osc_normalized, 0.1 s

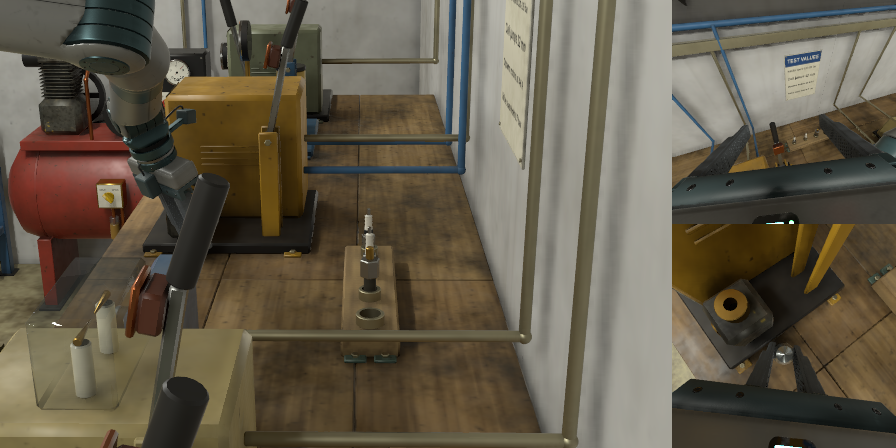R 508 209 38, 25 27 -93, 71 -70 -1, 32. L 547 296 568, 83 -25 -50, -24 -97 8, 128. Camera 789 -1267 612, -3 94 -35, 100 3 -1

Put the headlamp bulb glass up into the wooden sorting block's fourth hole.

[0.046, -0.051, 0.069, 0.000, 0.000, -0.021, 0.59, 0.000, 0.000, 0.000, 0.000, 0.000, 0.000, -1.00]
